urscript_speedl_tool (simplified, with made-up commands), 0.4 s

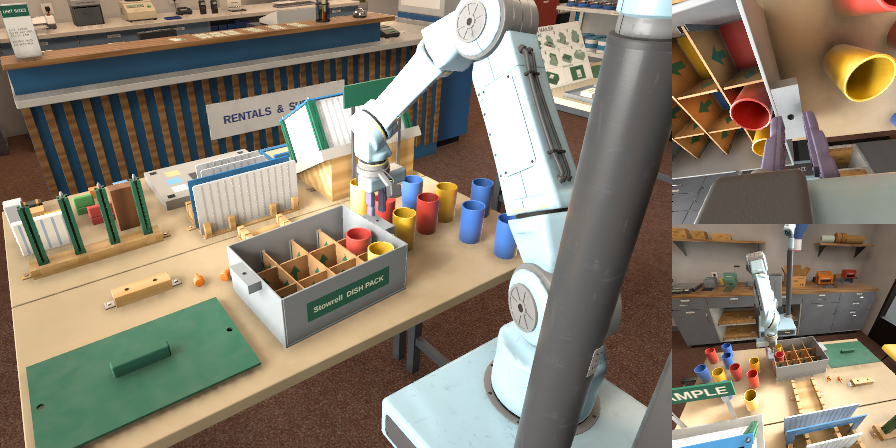R 67 520 969, 1 100 0, 81 -1 58, 19. Base. Camera 661, -1 50 87, 100 3 0

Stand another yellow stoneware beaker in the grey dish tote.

speedl(in_tool([0.016, 0.150, 0.036, 0.00, 0.00, 0.00]), a=5)
rq_move(186)
set_base([0.000, 0.000, 0.000])
